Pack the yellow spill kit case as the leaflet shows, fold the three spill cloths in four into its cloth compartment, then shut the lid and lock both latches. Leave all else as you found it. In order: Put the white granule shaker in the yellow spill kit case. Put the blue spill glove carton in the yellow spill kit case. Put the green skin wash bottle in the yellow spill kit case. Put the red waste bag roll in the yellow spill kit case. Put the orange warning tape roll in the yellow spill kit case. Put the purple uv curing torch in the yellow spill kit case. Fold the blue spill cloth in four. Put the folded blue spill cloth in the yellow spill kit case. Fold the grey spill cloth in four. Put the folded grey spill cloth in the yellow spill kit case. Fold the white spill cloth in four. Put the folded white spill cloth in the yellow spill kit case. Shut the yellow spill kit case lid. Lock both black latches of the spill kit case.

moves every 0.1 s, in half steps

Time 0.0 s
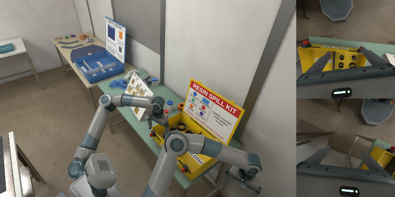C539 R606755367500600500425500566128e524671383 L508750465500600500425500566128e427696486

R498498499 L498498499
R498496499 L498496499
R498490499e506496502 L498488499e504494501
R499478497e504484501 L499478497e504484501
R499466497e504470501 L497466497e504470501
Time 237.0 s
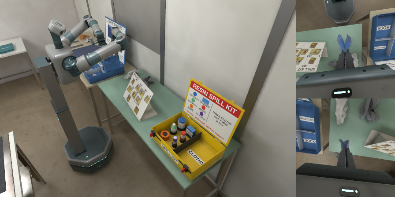C539 R410720703493600495558500418004e439653625 L387720687507600506442500581005e339643755

R511402506 L511402506e477454492
R509416505e482456504 L509416505e479460493
R505436504 L505438504
R504456501 L504456501
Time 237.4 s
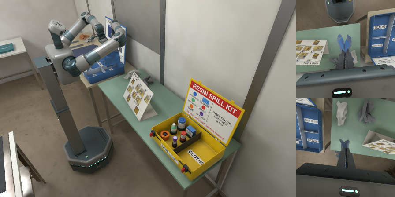C539 R412706704493600495558500418004e436645625 L389706688507600506442500581005e336636753

R502476501
hold
L499496497
hold
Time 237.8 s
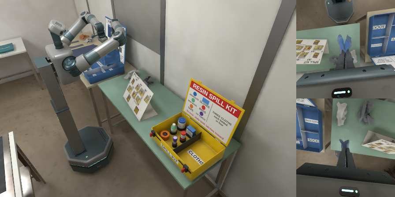C539 R412704705493600495558500418004e435643625 L389705688507600506442499581005e335635753

hold
hold
hold
B500499500
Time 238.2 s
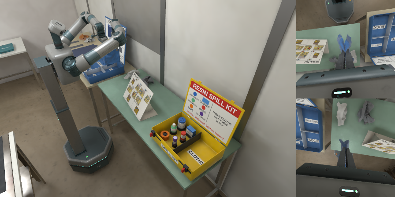C539 R412704705493600495558500418004e435643625 L389704688507600506442499581005e335634753

B500496500
B500492500
B500487500
B500482500
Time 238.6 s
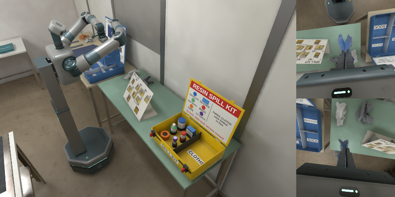C539 R414704702493600495558499418004e436643623 L391704686507600506442500581005e337634751

B500478500
B500474500
B500470500
B500465500
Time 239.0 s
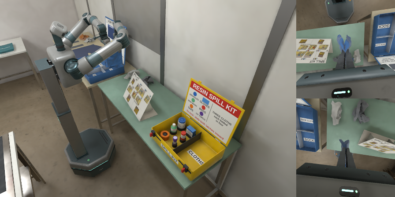C539 R420704693493600495558500418004e442643614 L398704676507600506442499581005e343634742

B500461500
B500458499
B500454499
B500450499
